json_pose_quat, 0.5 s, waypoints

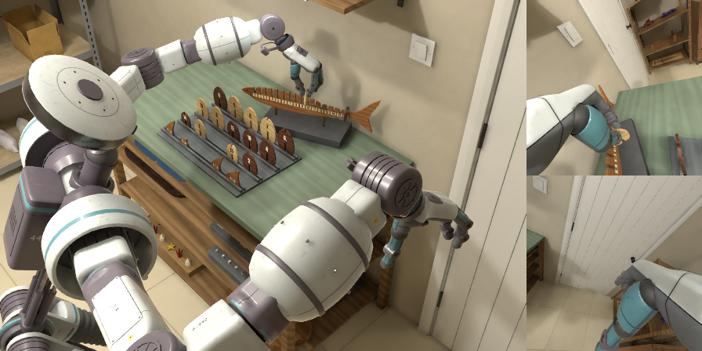R 616 -559 517, 0 0 -100, 100 0 0, 119, tips 21 -14 152, 30 130 154, 6 130 155. L 889 416 218, 3 -4 -100, -76 64 -5, 1, tips 22 -45 153, 30 -66 154, 5 -66 154. Base. Camera 57 -1144 1360, 29 70 -65, 91 -41 -3
{"right": {"position": [0.616, -0.559, 0.517], "rotation": [0.001, 0.707, 0.707, -0.001], "gripper": 0.119, "thumb": [0.021, -0.014, 0.152], "index": [0.030, 0.130, 0.154], "middle": [0.006, 0.130, 0.155]}, "left": {"position": [0.889, 0.416, 0.218], "rotation": [0.006, -0.422, 0.906, -0.027], "gripper": 0.001, "thumb": [0.022, -0.045, 0.153], "index": [0.030, -0.066, 0.154], "middle": [0.005, -0.066, 0.154]}, "base": [0.000, 0.000, 0.000]}

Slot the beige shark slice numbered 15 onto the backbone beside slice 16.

{"right": {"position": [0.616, -0.560, 0.516], "rotation": [0.000, 0.707, 0.707, 0.000]}, "left": {"position": [0.987, 0.378, 0.209], "rotation": [0.008, -0.351, 0.936, -0.026], "gripper": 0.000, "thumb": [0.024, -0.059, 0.148], "index": [0.029, -0.057, 0.150], "middle": [0.006, -0.061, 0.152]}}
